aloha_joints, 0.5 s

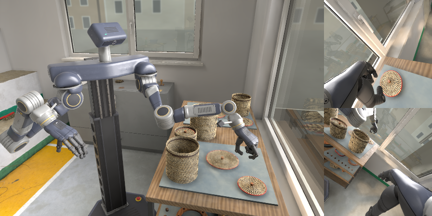R joints 82 64 -50 119 95 -99 -15, 360 -279 262, 2 3 -100, 71 70 3, 96, tips 15 -12 123, 21 106 124, 4 106 125, -13 107 122, -28 104 102. L joints -7 73 70 63 -38 -69 -44, 664 399 153, 6 0 -100, -98 -17 -6, 15, tips 18 -26 106, 17 -68 108, 7 -43 74, -10 -40 66, -21 -39 60. Torso joints 630. Base. Camera 1175 -365 752, -78 49 -39, 53 85 -1
[-0.126, 1.280, 1.224, 1.092, -0.671, -1.198, -0.761, 0.16, 0.018, -0.026, 0.106, 0.017, -0.068, 0.108, 0.007, -0.043, 0.074, -0.010, -0.040, 0.066, -0.021, -0.039, 0.060, 1.432, 1.117, -0.868, 2.072, 1.656, -1.726, -0.260, 1.00, 0.015, -0.012, 0.123, 0.021, 0.106, 0.124, 0.004, 0.106, 0.125, -0.013, 0.107, 0.122, -0.028, 0.104, 0.102, 0.630, 0.000, 0.000, 0.000]

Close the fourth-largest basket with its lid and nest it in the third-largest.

[-0.028, 1.223, 1.224, 0.865, -0.636, -1.028, -0.718, 0.16, 0.017, -0.026, 0.106, 0.017, -0.068, 0.108, 0.007, -0.043, 0.075, -0.010, -0.040, 0.066, -0.021, -0.039, 0.060, 1.432, 1.118, -0.867, 2.072, 1.656, -1.726, -0.259, 1.00, 0.015, -0.012, 0.123, 0.021, 0.106, 0.124, 0.004, 0.106, 0.125, -0.013, 0.107, 0.122, -0.028, 0.104, 0.102, 0.630, 0.000, 0.000, 0.000]
